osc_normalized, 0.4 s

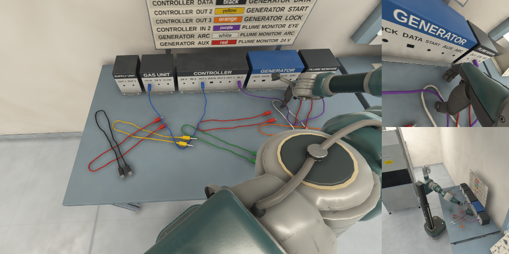R 239 -675 820, 0 0 -100, 35 -94 0, 58, tips 15 10 124, 23 83 125, 7 83 125, -10 40 66, -21 39 60. Base. Head -37 60. Camera 103 -47 1442, 39 -30 -87, -61 -79 0

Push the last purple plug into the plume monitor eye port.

[-0.018, 0.058, -0.003, 0.000, 0.000, 0.000, -0.21, 0.000, 0.000, 0.000, 0.000, 0.000, 0.000, 0.000, 0.000, 0.000, 0.000, 0.000, 0.000, 0.000, 0.000, 0.000, 0.000, 0.000, 0.000, 0.000, 0.000]
